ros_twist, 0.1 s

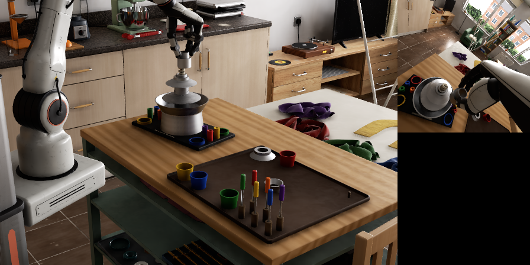R 731 -7 1204, 1 -2 -100, 95 -30 2, 27, tips 21 43 176, 33 92 178, 8 92 177, -14 61 79, -31 59 72. Base. Camera -938 -1165 1703, 78 51 -37, 55 -84 0

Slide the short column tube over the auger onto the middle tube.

twist: {linear: {x: 0.120, y: 0.119, z: 0.007}, angular: {x: 0.00, y: 0.00, z: 0.00}}
gripper: {position: 0.012}
thumb: {thumb_x: 0.000, thumb_y: 0.000, thumb_z: 0.000}
index: {index_x: 0.000, index_y: 0.000, index_z: 0.000}
middle: {middle_x: 0.000, middle_y: 0.000, middle_z: 0.000}
ring: {ring_x: 0.000, ring_y: 0.000, ring_z: 0.000}
little: {little_x: 0.000, little_y: 0.000, little_z: 0.000}
cmd_vel: {linear: {x: 0.000, y: 0.000}, angular: {z: 0.00}}
